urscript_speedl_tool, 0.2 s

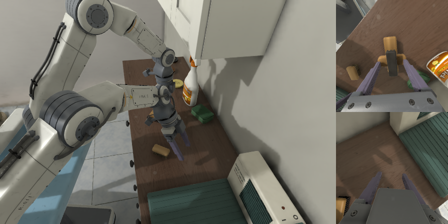R 89 620 454, 43 88 -19, -40 0 -91, 60. L 15 595 659, 6 100 -2, 40 -1 92, 66. Camera 683, 3 69 73, 100 -5 0

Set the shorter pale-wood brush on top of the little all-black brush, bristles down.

speedl(in_tool([0.000, 0.000, 0.000, 0.00, 0.00, 0.00]), a=5) # right
rq_move(64) # right
speedl(in_tool([0.001, 0.002, 0.000, 0.00, 0.00, 0.00]), a=5) # left
rq_move(0) # left
